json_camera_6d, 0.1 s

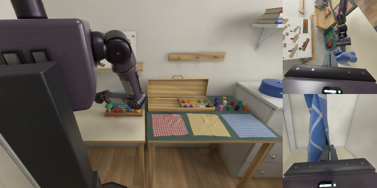R -494 3 984, -96 -12 27, 28 -64 72, 4. L -527 -149 837, 70 33 63, -24 95 -22, 1. Base. Camera 1482, -2 -88 -48
{"right": {"position": [-0.494, 0.003, 0.984], "rotation": [-0.082, -0.761, -0.643, 0.284, -0.637, 0.717], "gripper": 0.004}, "left": {"position": [-0.527, -0.149, 0.837], "rotation": [0.671, -0.004, -0.741, -0.240, 0.945, -0.222], "gripper": 0.001}, "base": [0.000, 0.000, 0.000]}

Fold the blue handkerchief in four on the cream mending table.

{"right": {"position": [-0.494, 0.003, 0.984], "rotation": [-0.083, -0.761, -0.643, 0.284, -0.637, 0.717], "gripper": 0.007}, "left": {"position": [-0.527, -0.149, 0.837], "rotation": [0.671, -0.003, -0.741, -0.240, 0.945, -0.222], "gripper": 0.000}, "base": [0.000, 0.000, 0.000]}
